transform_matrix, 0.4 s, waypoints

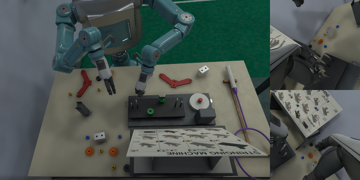R 556 -110 318, 0 0 -100, 100 0 0, 96, tips 15 -12 123, 21 106 124, 4 106 125. L 587 29 188, -1 0 -100, -77 63 1, 11, tips 15 -33 124, 24 -58 125, 7 -59 125. Base. Camera 990 -58 972, -47 6 -88, 29 95 -9
right matrix: 0.001 1.000 0.000 0.556 1.000 -0.001 -0.001 -0.110 -0.001 0.000 -1.000 0.318; gripper: 0.096; thumb: 0.015 -0.012 0.123; index: 0.021 0.106 0.124; middle: 0.004 0.106 0.125
left matrix: -0.632 -0.775 -0.007 0.587 -0.775 0.632 0.002 0.029 0.003 0.006 -1.000 0.188; gripper: 0.011; thumb: 0.015 -0.033 0.124; index: 0.024 -0.058 0.125; middle: 0.007 -0.059 0.125
base: 0.000 0.000 0.000

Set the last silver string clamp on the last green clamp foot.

right matrix: 0.000 1.000 0.000 0.556 1.000 0.000 0.000 -0.110 0.000 0.000 -1.000 0.318
left matrix: -0.363 -0.932 0.003 0.665 -0.932 0.363 0.003 0.042 -0.004 -0.001 -1.000 0.197; gripper: 0.000; thumb: 0.017 -0.051 0.118; index: 0.022 -0.048 0.122; middle: 0.006 -0.050 0.121
